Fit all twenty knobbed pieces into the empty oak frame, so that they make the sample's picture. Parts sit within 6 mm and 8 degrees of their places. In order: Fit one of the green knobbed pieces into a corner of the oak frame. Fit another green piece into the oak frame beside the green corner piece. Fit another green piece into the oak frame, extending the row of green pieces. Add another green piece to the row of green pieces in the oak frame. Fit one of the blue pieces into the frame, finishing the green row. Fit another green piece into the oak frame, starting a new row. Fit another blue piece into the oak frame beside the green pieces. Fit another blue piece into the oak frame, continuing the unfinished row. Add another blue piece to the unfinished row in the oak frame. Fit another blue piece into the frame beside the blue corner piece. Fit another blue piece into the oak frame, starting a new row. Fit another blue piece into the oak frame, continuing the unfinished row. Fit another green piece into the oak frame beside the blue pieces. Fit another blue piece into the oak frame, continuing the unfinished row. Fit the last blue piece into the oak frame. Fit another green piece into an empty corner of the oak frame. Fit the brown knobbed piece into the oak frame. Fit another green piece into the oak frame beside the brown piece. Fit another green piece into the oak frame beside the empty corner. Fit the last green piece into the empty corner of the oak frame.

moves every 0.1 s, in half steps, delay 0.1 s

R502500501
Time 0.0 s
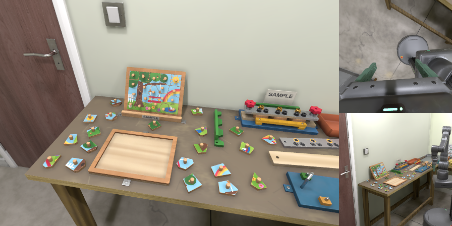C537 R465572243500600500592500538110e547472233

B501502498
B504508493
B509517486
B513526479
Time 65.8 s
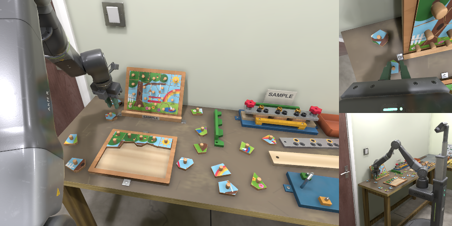C537 R439625425507597522596500471023e435505345

R481498592515510497500
R487500572516510495500
R495504545514512494500
R498510521512512495500
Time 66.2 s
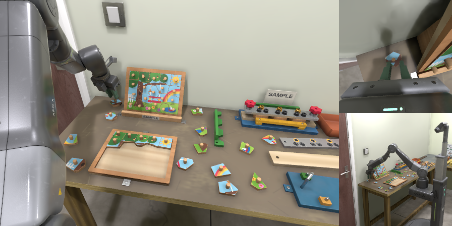C537 R435626447513594532593500462023e431515353

R501510507511508497500
R500506500
R501502498503502499500
hold
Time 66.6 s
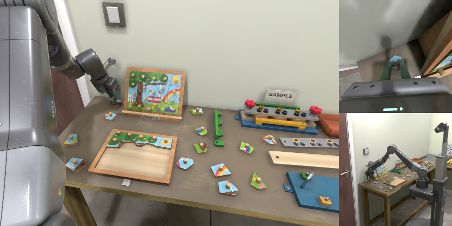C537 R434628449517591537590500457023e430518355

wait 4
R504498497
hold
hold
hold
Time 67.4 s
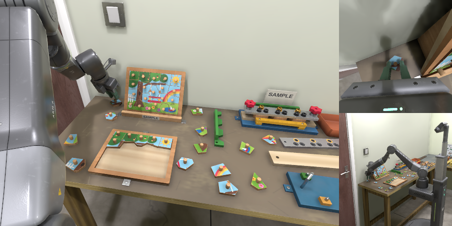C537 R435628449518591537590500457023e430518355

R501510498
R501522498
R501524498
R501518498
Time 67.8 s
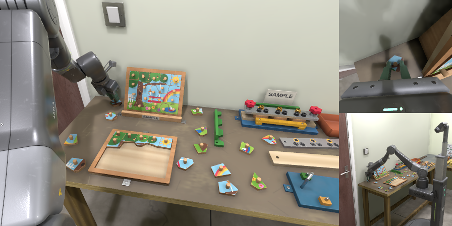C537 R435631449518591536590500457023e429519356

R502508496
hold
hold
R501498498502500501477
hold
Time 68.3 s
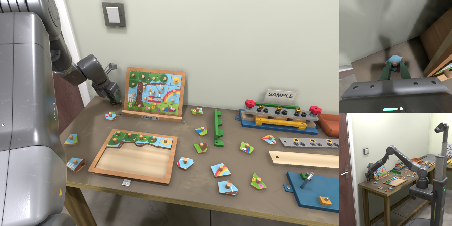C537 R435633449518591537590500457023e429520357

R503498499500500500500
hold
R501498498
hold
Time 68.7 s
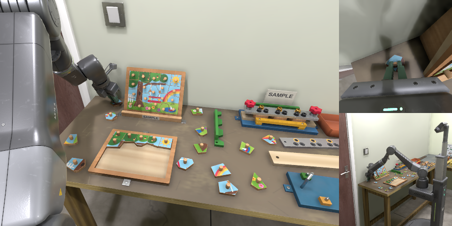C537 R435633449518591537590500457011e429520357

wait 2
R501474498
R501452498500504500500
R504436493500514500500
R507434486500524500500
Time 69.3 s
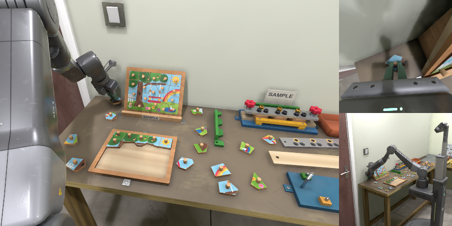C537 R435628449518591537590500456011e430518355

R512430477500530500500
R517434468500536500500
R520448458500538500500
R522466450500538500500
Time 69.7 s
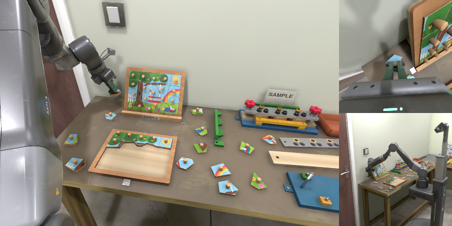C537 R436616445524591533581500441011e430510349

R525482445500538500500
R525494443500538500500
R525498445500538500500
R524500442498538499500
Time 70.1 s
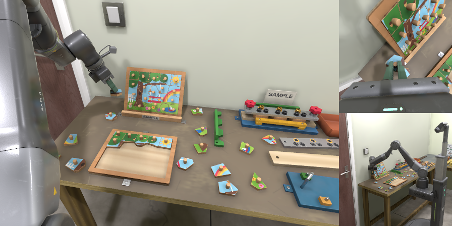C537 R442609433533591524557501418011e431504344

R524498442500536500500
R523498444500536500500
R523498444499538502500
R524500442499538502500
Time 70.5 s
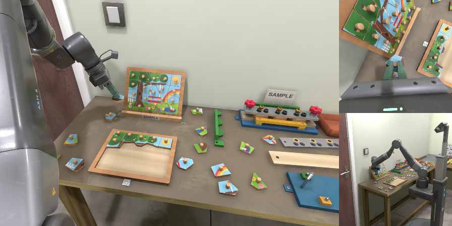C537 R447610422539591514532500405011e432501340

R524500442500538500500
R521498443500538500500
R521498443498538499500
R523498444498538499500
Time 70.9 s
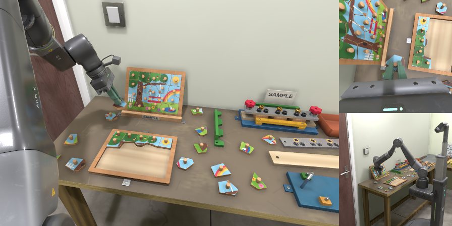C537 R451610409540591502504501400011e434498337

R524498442500538500500
R521498443500538500500
R519500442500536500500
R518500444500536500500
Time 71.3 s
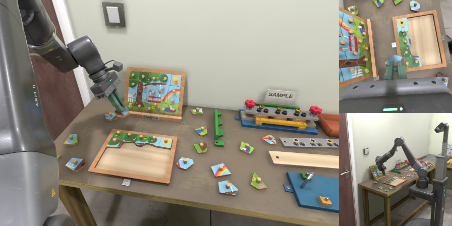C537 R456610398540591490476500403011e436495334

R521498443500538500500
R521498443499538502500
R518500444499538502500
R516506448500538500500
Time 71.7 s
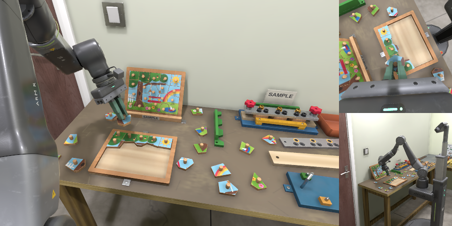C537 R460610387536591481453500412011e439492331

R515518454500538500500
R511530463500538500500
R507542474498536499500
R502550483500536500500
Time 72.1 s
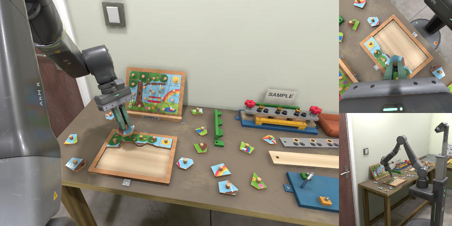C537 R463614376528591471427500432011e442492331

R500550491500538500500
R498546495500536500500
R497534496500526500500
R497520496502516501500
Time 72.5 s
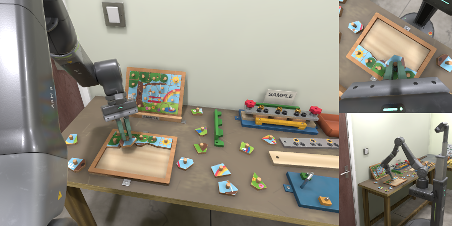C537 R463625374519591463411500454011e444498339

R501508498
hold
hold
hold
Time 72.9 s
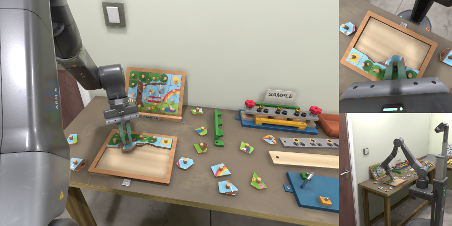C537 R463627374516591463408500461011e445499341

hold
R498498499
hold
R498500499
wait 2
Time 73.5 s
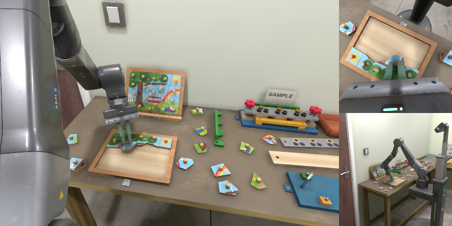C537 R463627374516591463408500461011e444499341

hold
R501502498
R501506498
R501510498501502498500
R501512498
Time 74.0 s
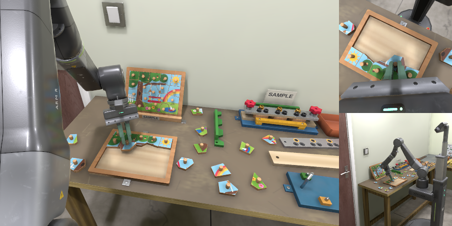C537 R463629374516591463408500461011e444500342

R500512500500500500500
R500510500
hold
hold
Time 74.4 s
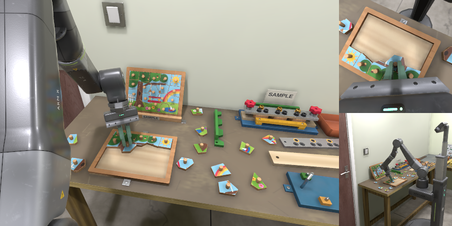C537 R463631374516591463408500461011e444502344

R501500498500500500512
hold
hold
hold
hold
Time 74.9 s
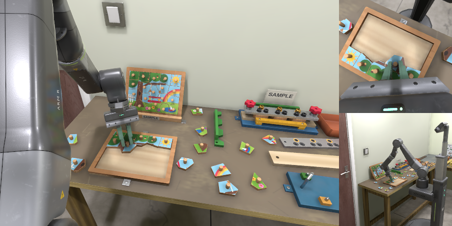C537 R463631374516591462408500461023e444502344

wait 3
R500482500
R503466499502500501500
R512464495505500503500
R524472488509502505500
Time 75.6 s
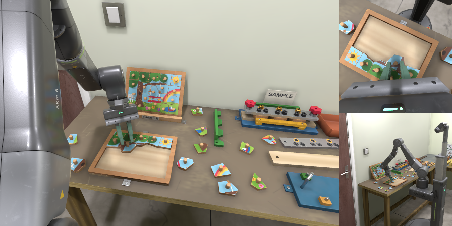C537 R463628374516592463408500461023e445500342

R548484482512502507500
R569496476513500505500
R588500470513500505500
R595500466515502506500
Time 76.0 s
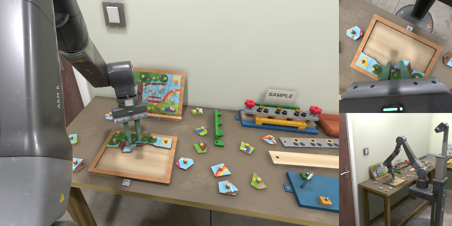C537 R473624371512595470408500462023e452494336

R598500464515502506500
R598500464515500506500
R599500466516500504500
R595500466514502503500
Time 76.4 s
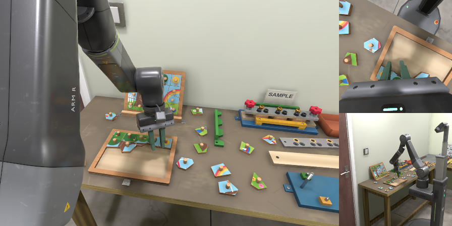C537 R494625364507598481407499463023e465490330

R581500471513502505500
R564504477515502506500
R541510486516500504500
R520514492514500503500
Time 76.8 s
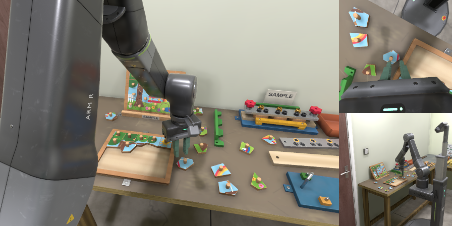C537 R512625358502600492407499464023e477489325

R505514498510502503500
R500510500
R497504501502500501500
R498500499
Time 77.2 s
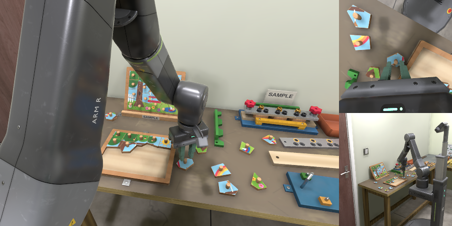C537 R515628358500600500406500465023e480490324

hold
hold
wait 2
R496498498
R496500500
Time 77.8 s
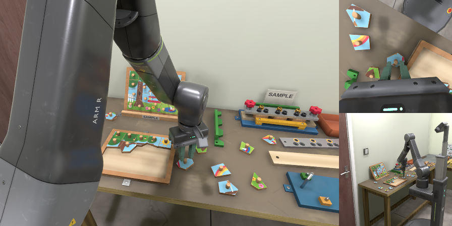C537 R515628358500600500407500465023e481490324

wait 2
R499498497
hold
R499504497
R499516497
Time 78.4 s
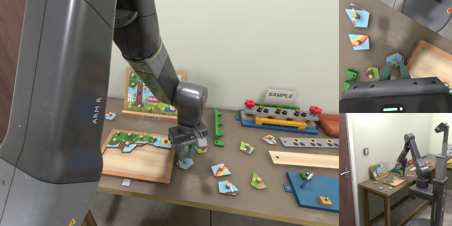C537 R514629358500600500407500464023e480490324

R498524499
R500522500
R498514499
hold
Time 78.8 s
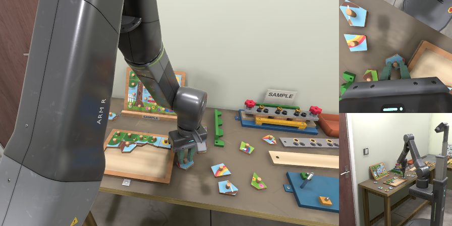C537 R514633358500600500407500464023e482493328

hold
R499498497501500498477
hold
R499498497500500500500
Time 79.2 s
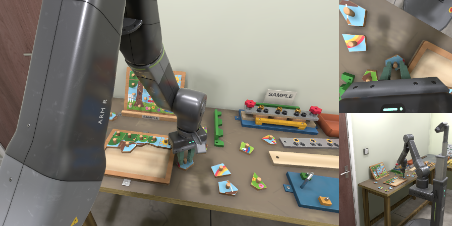C537 R514634358500600500407500464023e482493328

hold
hold
R498500499
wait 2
R498480499
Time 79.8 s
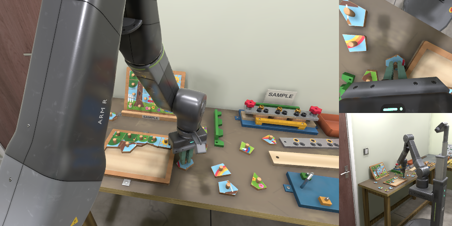C537 R514634358500600500407500465011e482493328

R498460499500496500500
R493450501500486500500
R483454502500478500500
R469470506500470500500
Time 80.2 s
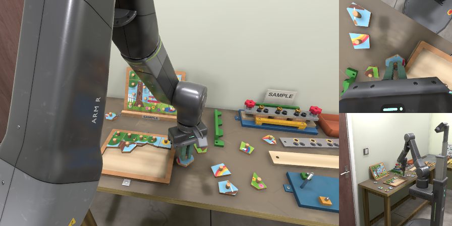C537 R514627358500600500408500460011e479489323

R457486509500464500500
R444494511500464500500
R437498512500464500500
R435500516500462500500
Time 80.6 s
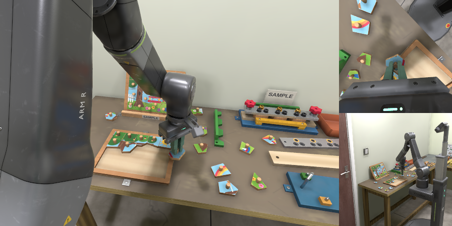C537 R505623360500600500421500439011e473486321

R435500516502462501500
R436498514501464503500
R436498514499464502500
R435498516500464500500
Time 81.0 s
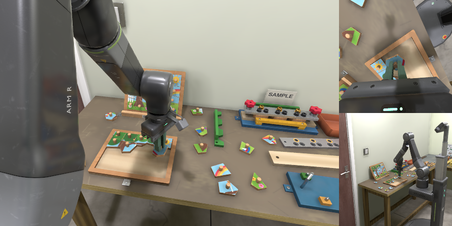C537 R491623363500600500441500419011e465485321

R435498516500464500500
R443498513500464500500
R451500511502464501500
R465504506502464501500
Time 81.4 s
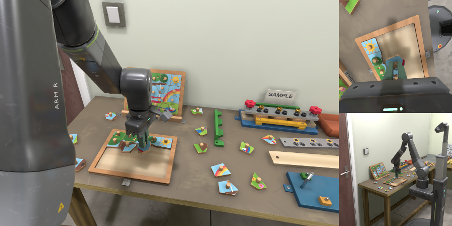C537 R478623367501600500465500406011e458485322

R480508503500464500500
R491516500499464502500
R498522499499466502500
R501520498500474500500
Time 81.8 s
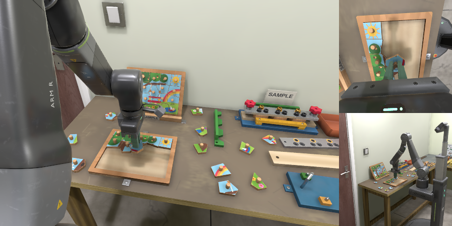C537 R472625368500600500492500400011e455486324

R501512498500484500500
hold
hold
hold
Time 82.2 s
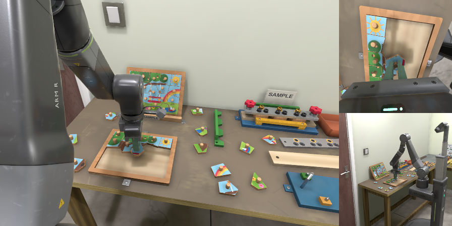C537 R473628368500600500506500400011e455488327

R500500500
hold
R501502498
R501506498
R501510498
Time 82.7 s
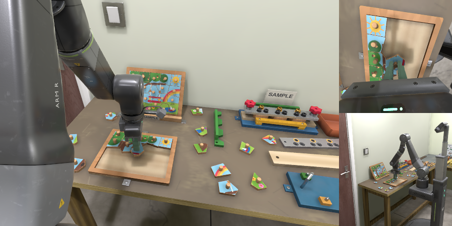C537 R473628368500600500505500400011e456488327

R499512497
R498512499
R497510501
hold
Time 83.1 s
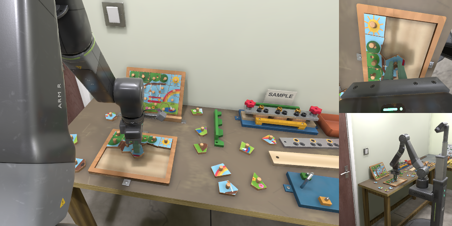C537 R473631368500600500505500400011e456490330

hold
R501500498
hold
R501500498501500498512
hold
R499500497500500500500
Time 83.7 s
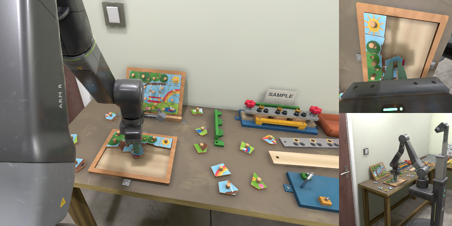C537 R473632368500600500505500400011e455490330

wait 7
R501498498
hold
hold
R501500498
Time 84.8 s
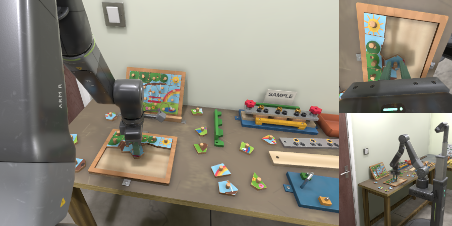C537 R473632368500600500505500400023e455490330

hold
R501496498
R501482498
R502468496500502500500
R510466494500510500500
R523472487500518500500
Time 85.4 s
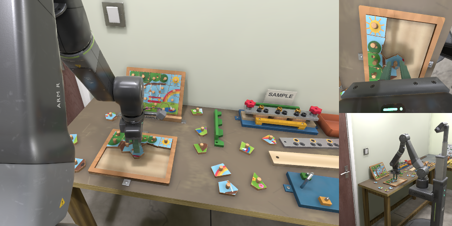C537 R473628368500600500505500400023e456488327

R543484478500524500500
R564494468500528500500
R584500461500530500500
R596500456500528500500
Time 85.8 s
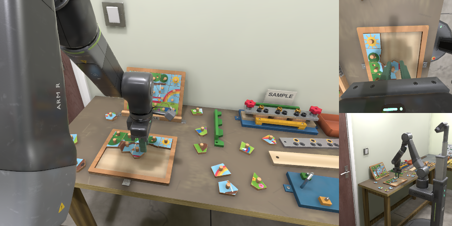C537 R482625364500600500488500401023e461486323

R600498451500528500500
R600498451501530498500
R600498451501528498500
R600498451499528497500
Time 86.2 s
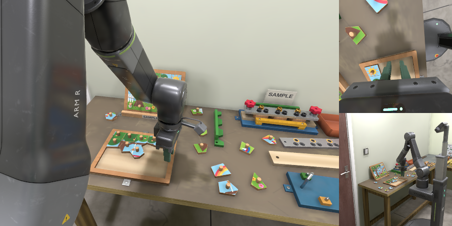C537 R503625354499600500466500406023e473486319

R600500451498530499500
R599500453500530500500
R599500453501528498500
R594498455499528497500
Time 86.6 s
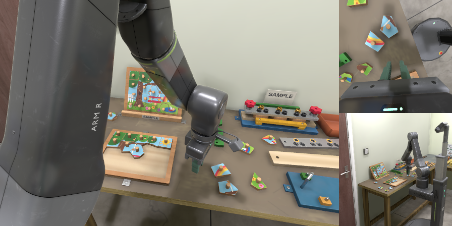C537 R522625345499600500449500414023e486487316

R580500461498528499500
R561504471498528499500
R537510481499530497500
R517514489501528498500
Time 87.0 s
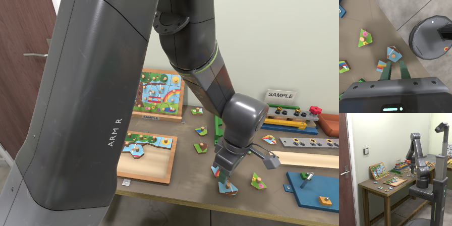C537 R543625336499600500430500429023e497490312

R506514497500520500500
R500510500500512500500
hold
hold
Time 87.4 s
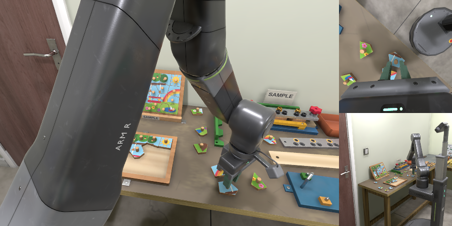C537 R546628335499600500420500440023e500492313

hold
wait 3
R496498500
hold
hold
